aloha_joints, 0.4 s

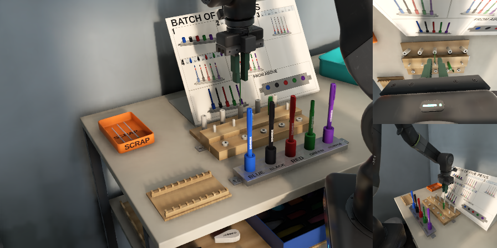R joints 43 36 87 0 57 5, 369 -383 137, 0 0 -100, -75 -66 0, 14. Torso joints 441. Camera 257 629 550, 22 -85 -47, -97 -21 -7
[0.758, 0.625, 1.521, 0.002, 0.993, 0.092, 0.13, 0.441]

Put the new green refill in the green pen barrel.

[0.757, 0.627, 1.518, 0.002, 0.995, 0.093, 0.00, 0.441]
